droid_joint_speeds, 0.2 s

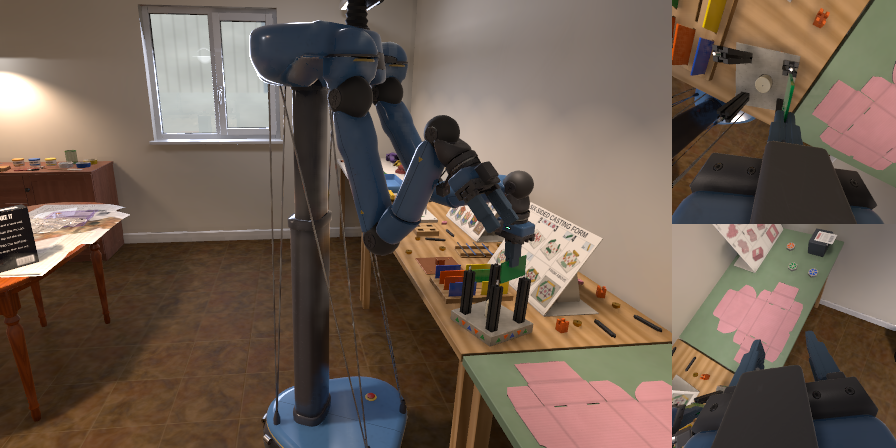R joints 30 15 143 0 -112 0, 463 -437 1257, 61 -35 -71, -50 -87 0, 60. L joints -37 33 76 -5 -108 80, 526 -93 1040, 6 6 -100, 71 -71 0, 3. Torso joints 815. Base. Camera 413 -1328 1523, -30 90 -31, 95 32 1

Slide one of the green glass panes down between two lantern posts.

[0.00, 0.00, 0.00, 0.00, 0.00, 0.00, 0.36, -0.01, -0.02, -0.09, 0.00, 0.12, 0.02, 1.00, 0.000, 0.000, 0.000, 0.00]
